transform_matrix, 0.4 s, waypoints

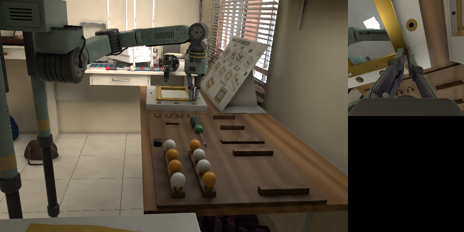R 660 261 54, 0 0 -100, 95 -31 0, 7. Base. Camera 492 -881 366, 7 94 -33, 100 -6 5
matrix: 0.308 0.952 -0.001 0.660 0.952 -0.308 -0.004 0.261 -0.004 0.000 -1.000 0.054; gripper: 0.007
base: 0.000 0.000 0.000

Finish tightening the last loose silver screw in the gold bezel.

matrix: -0.519 0.855 0.001 0.660 0.855 0.519 -0.003 0.262 -0.003 -0.001 -1.000 0.055; gripper: 0.022
